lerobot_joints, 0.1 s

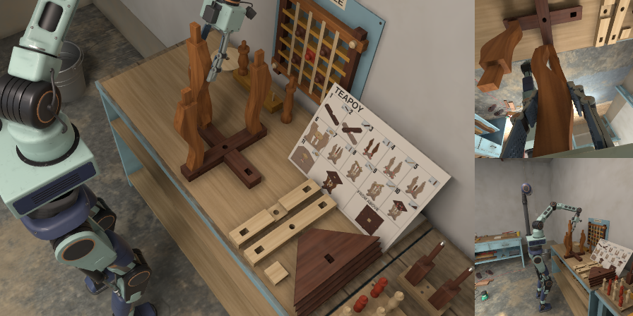R joints -33 51 -62 82 -155 -96 -35, 460 -55 392, -48 -10 -87, 11 -99 5, 55. Torso joints 439. Base. Camera -40 -829 1247, 37 46 -81, 79 -61 1
{"j1.pos": -33.0, "j2.pos": 50.9, "j3.pos": -61.6, "j4.pos": 81.5, "j5.pos": -154.6, "j6.pos": -96.2, "j7.pos": -35.4, "grip.pos": 40, "t1.pos": 438.6, "forward.pos": 0.0, "left.pos": 0.0, "turn_left.pos": 0.0}

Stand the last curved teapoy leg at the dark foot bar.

{"j1.pos": -24.0, "j2.pos": 57.3, "j3.pos": -61.2, "j4.pos": 73.6, "j5.pos": -152.3, "j6.pos": -97.5, "j7.pos": -36.8, "grip.pos": 33, "t1.pos": 438.9, "forward.pos": -0.1, "left.pos": 0.1, "turn_left.pos": 0.0}
